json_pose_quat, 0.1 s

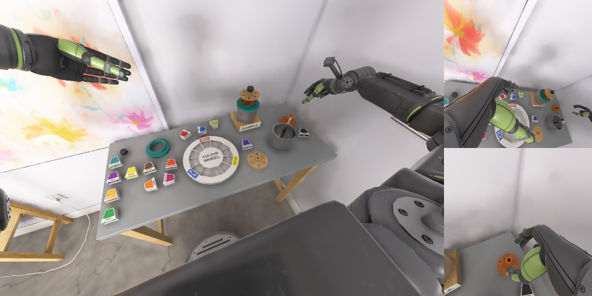R 532 -610 200, 38 30 -88, 65 -76 2, 56, tips 15 11 124, 24 82 125, 6 82 125, -10 40 66, -21 39 60. L 503 69 444, -9 -87 -48, -95 -8 31, 96, tips 15 12 123, 21 -106 124, 4 -106 125, -13 -107 122, -28 -104 102. Base. Camera 93 -28 608, 57 -21 -80, -34 -94 0
{"right": {"position": [0.532, -0.610, 0.200], "rotation": [0.077, -0.907, -0.340, -0.237], "gripper": 0.056, "thumb": [0.015, 0.011, 0.124], "index": [0.024, 0.082, 0.125], "middle": [0.006, 0.082, 0.125], "ring": [-0.010, 0.040, 0.066], "little": [-0.021, 0.039, 0.060]}, "left": {"position": [0.503, 0.069, 0.444], "rotation": [0.432, 0.684, -0.524, 0.267], "gripper": 0.096, "thumb": [0.015, 0.012, 0.123], "index": [0.021, -0.106, 0.124], "middle": [0.004, -0.106, 0.125], "ring": [-0.013, -0.107, 0.122], "little": [-0.028, -0.104, 0.102]}, "base": [0.000, 0.000, 0.000]}

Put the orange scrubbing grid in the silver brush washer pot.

{"right": {"position": [0.546, -0.628, 0.143], "rotation": [0.061, -0.929, -0.297, -0.213], "middle": [0.006, 0.083, 0.125], "ring": [-0.010, 0.040, 0.067], "little": [-0.021, 0.039, 0.059]}}
